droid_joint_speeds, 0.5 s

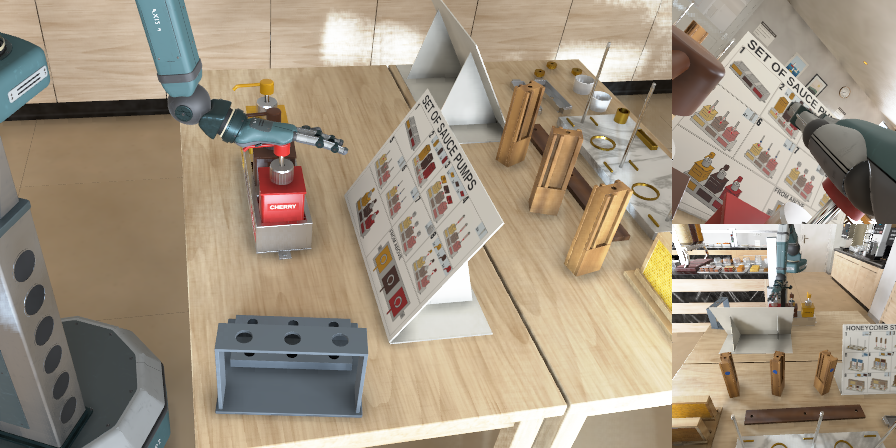R joints 81 51 118 -54 2, 164 -581 956, 9 -47 -88, 11 -87 47, 30, tips 56 104 74, 27 144 97, 4 153 102. Torso joints 759. Base. Camera -869 -882 1723, 75 16 -64, 26 -96 7

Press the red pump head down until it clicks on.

[-0.01, 0.10, -0.06, -0.04, 0.01, 0.70, 0.000, 0.000, 0.000, 0.000, 0.000, 0.000, 0.000, 0.000, 0.000, -0.001, 0.000, 0.000, 0.000]
